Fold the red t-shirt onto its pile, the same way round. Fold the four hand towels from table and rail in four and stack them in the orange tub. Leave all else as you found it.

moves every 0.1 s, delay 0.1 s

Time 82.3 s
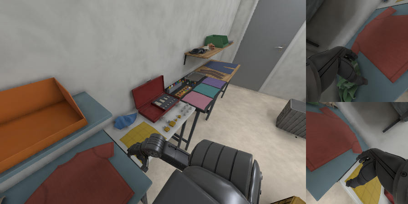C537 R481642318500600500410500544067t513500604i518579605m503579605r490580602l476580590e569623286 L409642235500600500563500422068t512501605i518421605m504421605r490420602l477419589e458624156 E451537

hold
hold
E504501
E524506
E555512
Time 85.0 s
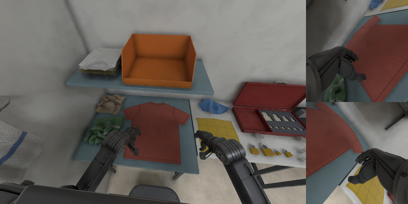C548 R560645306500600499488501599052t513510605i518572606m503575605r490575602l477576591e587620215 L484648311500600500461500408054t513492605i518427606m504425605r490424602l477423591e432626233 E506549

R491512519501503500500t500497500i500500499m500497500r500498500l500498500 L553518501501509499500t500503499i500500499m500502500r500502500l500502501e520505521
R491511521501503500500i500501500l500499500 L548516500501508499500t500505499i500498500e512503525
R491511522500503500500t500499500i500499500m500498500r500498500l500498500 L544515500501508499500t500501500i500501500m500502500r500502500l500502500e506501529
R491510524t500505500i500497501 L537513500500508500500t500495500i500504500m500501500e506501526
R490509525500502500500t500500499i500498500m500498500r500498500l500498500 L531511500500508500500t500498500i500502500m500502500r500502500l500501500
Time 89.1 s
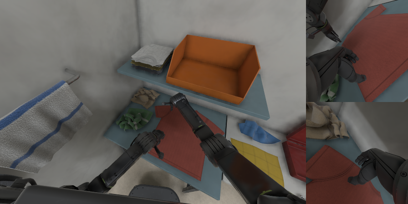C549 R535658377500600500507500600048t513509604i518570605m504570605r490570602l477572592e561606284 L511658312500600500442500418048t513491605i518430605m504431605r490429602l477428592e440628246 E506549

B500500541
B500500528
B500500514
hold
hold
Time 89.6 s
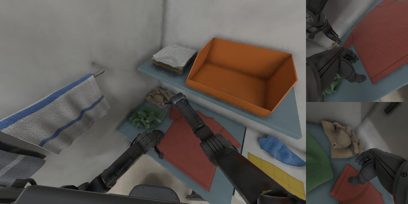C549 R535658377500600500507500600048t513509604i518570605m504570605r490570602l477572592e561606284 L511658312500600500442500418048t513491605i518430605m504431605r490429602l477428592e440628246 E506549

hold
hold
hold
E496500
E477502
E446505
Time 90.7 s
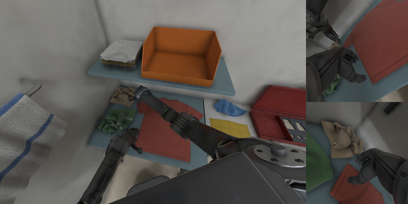C551 R462657376500600500460500592048t513509604i518570605m504570605r490570602l477572592e529605306 L471657307500600500487500401048t513491605i518430605m504431605r490429602l477428592e440627216 E478551

hold
hold
hold
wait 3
R501509499 L502510499
R501519499 L503520498
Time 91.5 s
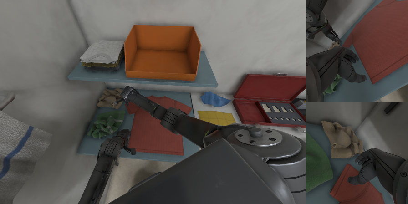C551 R454657374500600500454500589048t513509604i518570605m504570605r490570602l477572592e524605307 L467657305500600500493500400048t513491605i518430605m504431605r490429602l477428592e441627212 E474552

R502527500 L504528498
R502529500 L504529498500501500500
R502521500 L503521498
L502512498
hold
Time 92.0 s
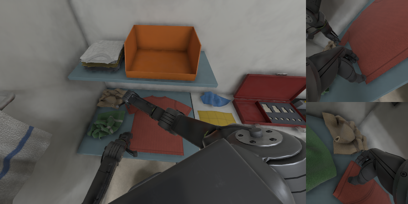C551 R454666374500600500454500589048t513509604i518570605m504570605r490570602l477572592e521604306 L468666305500600500493500400048t513491605i518430605m504431605r490429602l477428592e442627211 E474552

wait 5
L500500500
hold
hold
hold
R500500499
R500501499 L500500499e496499502
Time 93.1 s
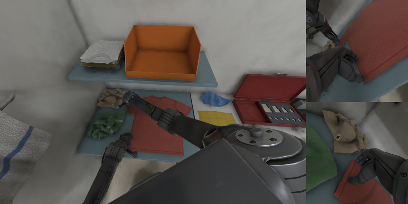C551 R454667374500600500454500589048t513509604i518570605m504570605r490570602l477572592e521604306 L468667305500600500493500400048t513491605i518430605m504431605r490429602l477428592e442627211 E474552

R500502499 L500502499e493499502
R500503499 L500503499e493499502
R501503499500501500500 L500504500
R501504499 L501504500
R501503499 L501504499
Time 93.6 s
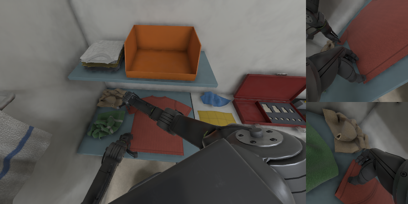C551 R454669374500600500455500589048t513509604i518570605m504570605r490570602l477572592e520604306 L468669305500600500493500400048t513491605i518430605m504431605r490429602l477428592e440627211 E474552

R501504499 L501503499
R501504499 L500504499
R500504499 L500504499
R500503499 L500504499501500499500
R500503499 L500504499
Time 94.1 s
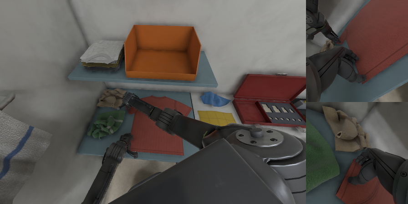C551 R454670374500600500455500589048t513509604i518570605m504570605r490570602l477572592e519604306 L468670305500600500492500400048t513491605i518430605m504431605r490429602l477428592e440627211 E474552

R500504499 L500505499m500499500
R500499499 L500500500500500500500
L500499500
hold
Ri500499500
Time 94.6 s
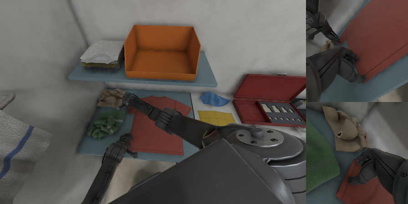C551 R454670374500600500455500589048t512509604i517570605m503570605r490570602l477572592e519603306 L468670305500600500493500400049t513492604i518430605m504430605r490429602l477428592e440627211 E474552

Lt500499500
hold
R501500499
Ri501500500 L501501499
R501501499 L501502499
hold
R501502499 L500502499
hold
Rt500503500i500498500m500499500r500496500l500496500 L500502500t501497500i500502500m500501500r500504500l500504500
Rt501516498i499492499m500496499r500494500l500494500 Lt501485499i500508500m500504500r500506500l500506500
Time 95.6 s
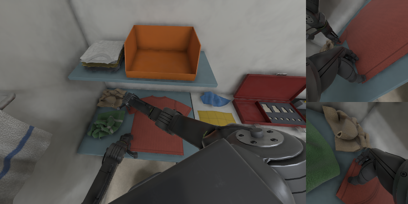C551 R454670374500600500455500589048t513509604i518570605m504570605r490570602l477572592e519603307 L468670305500600500493500400049t512491604i518430605m504430605r490430602l477428592e440627211 E474552

Rt502529494i499485498m500492499 L500502501t502472494i500515498m500508498
Rt504542484i499477495m500487497r500496500l500496500 L500502502t504458485i500523495m500512497r500504500l500503500
R500501499t504535484i500478495m500486498r500494500l500494500 L501502503t504463483i499523494m500514497r500506500l500506500
Rt502517492i500486496m500489498r500492500l500491500 L501501502t502482492i499515496r500509500l500508500
R500500498t501506499i500491498m500494500r500493500 L501500501t501494498i499510498m500506500
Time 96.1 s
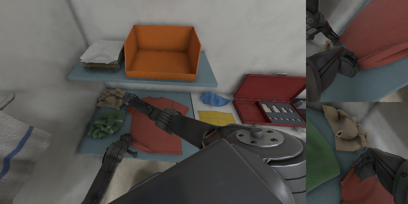C551 R454671374500600500455500589000t515544595i518553603m504556603r490561602l477563592e519603306 L468671306500600500493501400000t514457596i517446603m504443603r490438602l477437592e440627211 E474552

Rt499495504i500496500m500500501r500497500l500498500 L500501501t500504503i500504500m500501501r500503500l500502500
R501501499t498482508i500502501m500503502r500501500 L500502502t499516507i501498501m500498502r500499500l500499500
R501502499t498476508i500506502m500505502r500503500l500503500 L500502502t499522507i501495501m500496502r500497500l500498500
Rt498479506i500505502m500502502r499500500l500499500 L500502502t499519506i501495502m500499502r499500500l501500500
Rt499485503i500505502r500499500l500499500 L500503502t499515504r500501500
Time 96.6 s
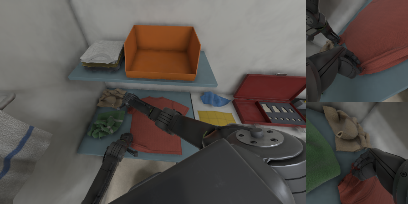C551 R454671374500600500455500589014t513528603i517553604m504556604r490558602l477560592e518603306 L468670307500600501493501400014t513470602i518445604m504443605r490441602l476440592e440627213 E474552

R501502500500500500500t500496501i500501501m500498501r500496500l500497500 L500503502t499506502i500501501m500503500r500504500l500503500
Rt501508499i500497500m500499500r500494500l500494500 L500504502t500494499i500504499r500506500l500506500
Rt502522493i500491497m500496498 L500503501t502480493i499511497m500506498r500506500l500506500
R501503499t504535484i499484493m500492496r500496500 L500503502t504467484i499517493m500509496l500505500
Rt505536478i499480491m500489496r500497500l500497500 L500502503t506466479i499519491m500511495r500503500
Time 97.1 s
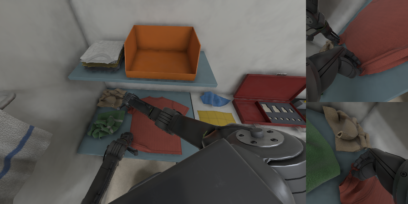C551 R454671374500600500455500589001t514537600i517549603m504552603r489552602l477553592e518603307 L468671308500600500493500400000t513462600i517451604m504449604r490448602l477447592e440627214 E474552

Rt505527482 Lt505473482i500517492r500502500l500502500
Rt505526482r500498500l500498500 L500501502t505473482i500518492m500507497r500502500l500502500
Rt505524483i496482492m500493497r500497500l500497500 L500501502i502519492r500502500l500502500
Ri495482492m501491497r500497500 L500502502t506473481i501520491m501507497r500502500l500502500
Rt505523484i495481492r500497500l500497500 L501502502t505481486i497518492m501505499r500503500l500503500
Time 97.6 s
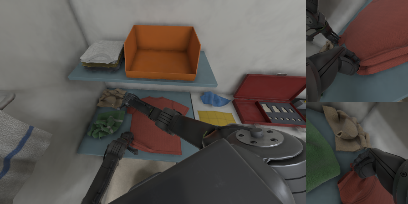C551 R454671374500600500455500589000t512544598i519549604m503549603r489548602l477550592e519604306 L468671309500600501493501400000t512449595i518454602m503455601r490451602l477450592e441627215 E474552

Rt506524484i497480491 L501501502t505485490r500503500l500503500
Rt506524483i498479490m500490496r500498500l500498500 Lt501519510i500493503m500495504r500501500l500501500
R500500499r500498500 L500500499t501514509i500497503m500500503r500505500l500505500
Rt506525482i497478489m500489495r500498500l500498500 Lt501513509i500498503r500505500l500505500
Lt501511507i500501501m500502501r500505500l501505500
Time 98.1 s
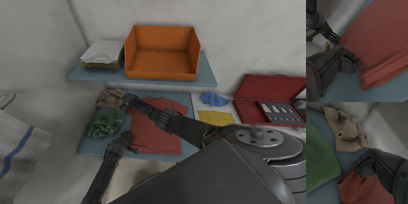C551 R454671374500600500455500589000t512544599i518549605m503549604r489545602l476547592e519603306 L468670309500600501492501400000t512452599i518453605m503456604r489457602l476455592e441627215 E474552

R501500500m501489495r500499500 Lt501509506i499503501m500504501r500505500l501505500
Ri497478489m501488495r500499500 Lt501506504i499505500
Ri497478489l500499500 L501501499t501515503i499499500m500495500r500493500l500494500
Rt506525482r500499500 L501499499t501515502m501493499r500494499e496499503
Rt507525481i497477488m502488494r500499500 L501496499t501512502i499502499m501496499r500495500l500495500e494499504
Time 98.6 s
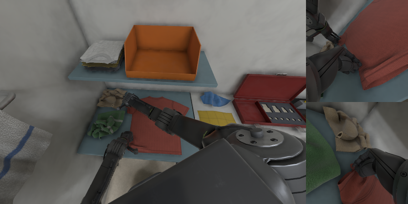C551 R454670374500600500455500589000t511545599i518548605m502549605r489544602l476545592e519603306 L468670309500600501492501400000t512455601i518453606m503456604r489456602l477454592e440627215 E474552

L501493499499500501500t501517504i499497499m500493501r500493500l500495500e494499504
Rr500499500l501499500 L501492499l500495500
L501493498t500511501i500491500m500492501r500492500l499491500
L501495498t500504500i500496500m500497500r500497500l500496500
L501497497t500507500i500493501m500493500r500493500l500493500
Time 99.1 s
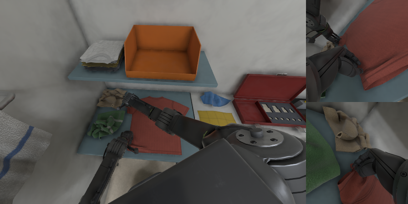C551 R454670374500600500455500589000t512545599i519548605m503549605r489543603l477544592e519604306 L469668308500600500493500400013t513473605i517448605m503448605r489448602l476446592e439626216 E474552

L502498497t500503500i500498500m500498500r500497500l501497500
L502498496t500508500i500493500m500493500r500492500l500492500
L502499496t500502500i500498500m500498500r500498500l500497500
L502499496t500507500i500493500m500493500r500493500l500493500
Lt500502500i500498500m500498500r500498500l500498500
